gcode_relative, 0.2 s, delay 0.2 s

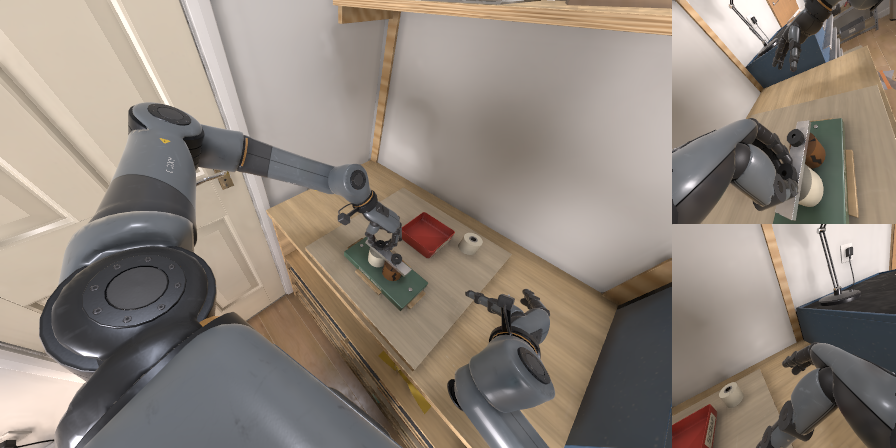R 496 -140 166, 71 39 -59, 48 -88 0, 96, tips 17 -13 122, 29 106 123, 6 107 125, -13 40 67. L 515 150 129, -1 0 -100, -37 93 0, 20, tips 16 -27 124, 25 -62 124, 6 -63 124, -13 -42 57. Base. Camera 116 44 638, 57 37 -73, 55 -84 0

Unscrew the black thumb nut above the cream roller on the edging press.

T2 G91 G1 X-0.6 Y0.9 Z0.0 A0.4 B0.4 C-0.2 S22.0
T2 M100 (thumb) -1.0 11.1 2.0
T2 M100 (index) 0.0 -5.1 1.0
T2 M100 (middle) 0.0 -5.1 1.0
T2 M100 (ring) 0.0 1.8 -0.1
